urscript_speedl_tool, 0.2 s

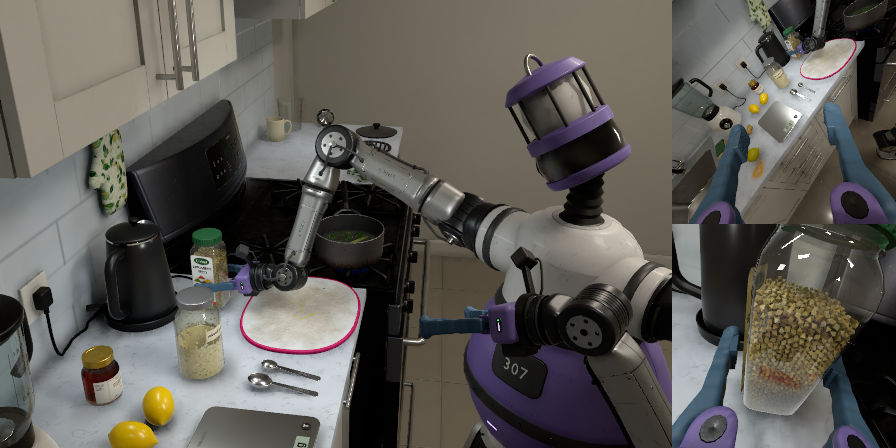R -305 757 1363, -95 17 27, 27 0 96, 100. L 166 500 771, -69 41 60, 72 26 64, 92. Camera 828, 0 41 91, 100 0 0

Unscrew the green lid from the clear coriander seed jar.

speedl(in_tool([0.001, 0.000, 0.003, 0.00, 0.00, 0.00]), a=5) # right
rq_move(0) # right
speedl(in_tool([0.000, -0.002, 0.004, -0.01, -0.02, 0.04]), a=5) # left
rq_move(20) # left
